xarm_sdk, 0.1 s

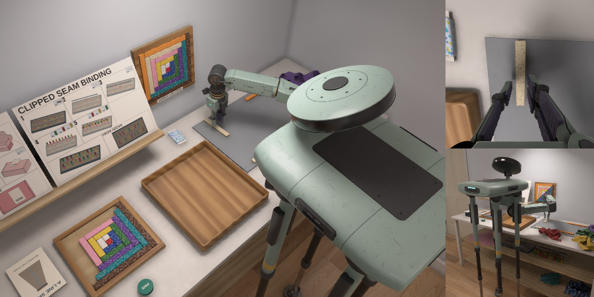R 728 -98 62, -1 0 -100, 13 -99 0, 29. Base. Camera -230 635 1203, 52 -42 -74, -61 -79 2
arm.set_servo_cartesian([727.6, -98.2, 62.3, -179.9, 0.3, 7.5])
arm.set_gripper_position(204)
base.move(0.0, 0.0, 0.0)

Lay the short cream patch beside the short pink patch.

arm.set_servo_cartesian([729.3, -99.3, 60.4, -180.2, 0.0, 7.4])
